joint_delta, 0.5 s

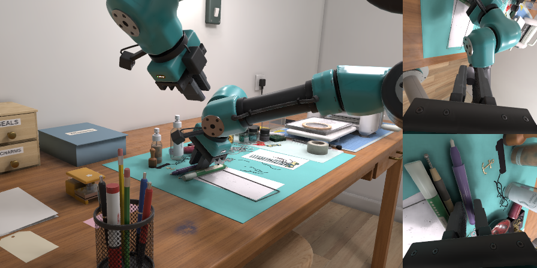R joints -5 88 24 -36 45 -59, 955 -185 20, 48 -9 -87, 86 -16 49, 17. L joints -13 68 31 24 78 10, 827 0 239, -3 -70 -72, 5 -72 69, 14. Camera 413 523 322, 59 -77 -24, -79 -61 3

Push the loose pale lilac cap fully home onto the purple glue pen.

R497473546491491517494 L500500499500500500495
